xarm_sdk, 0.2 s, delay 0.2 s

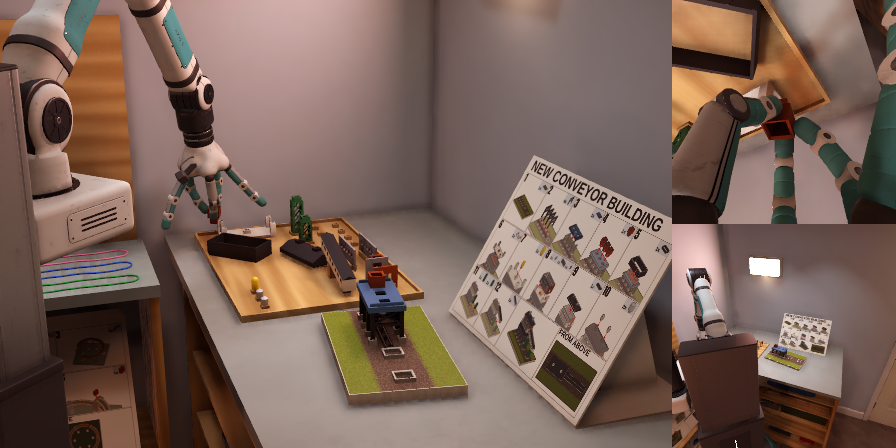R 612 110 80, 19 2 -98, 62 77 14, 21, tips 0 -17 147, 100 -32 139, 9 14 146, -12 17 148, -101 -33 139. Base. Camera -912 -1141 661, 81 50 -30, 52 -85 -2
arm.set_servo_cartesian([612.0, 109.5, 79.9, 172.1, 7.5, 140.3])
arm.set_gripper_position(110)
arm.move_thumb(0.0, -16.6, 147.1)
arm.move_index(99.8, -32.5, 139.1)
arm.move_middle(9.1, 14.4, 146.1)
arm.move_ring(-12.3, 17.3, 147.8)
arm.move_little(-100.7, -32.7, 139.4)
base.move(0.0, 0.0, 0.0)

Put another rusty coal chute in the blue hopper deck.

arm.set_servo_cartesian([585.8, 52.2, 99.5, 170.1, 2.2, 112.6])
arm.set_gripper_position(30)
arm.move_thumb(0.0, -11.3, 144.5)
arm.move_index(98.3, -31.5, 140.1)
arm.move_middle(7.8, 14.5, 145.8)
arm.move_ring(-8.2, 9.3, 143.8)
arm.move_little(-105.2, -34.1, 135.5)
base.move(0.1, 0.0, 0.0)
